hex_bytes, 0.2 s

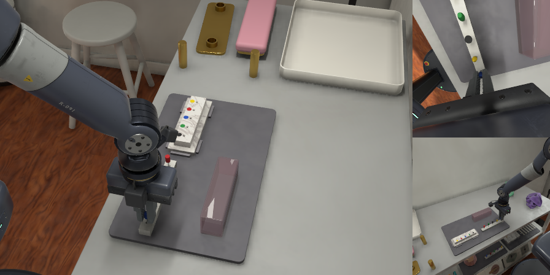R -108 780 578, -1 100 0, 97 1 -23, 9. Camera 833, 0 71 71, 100 0 0

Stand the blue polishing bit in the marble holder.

8008008008077F9801F1F
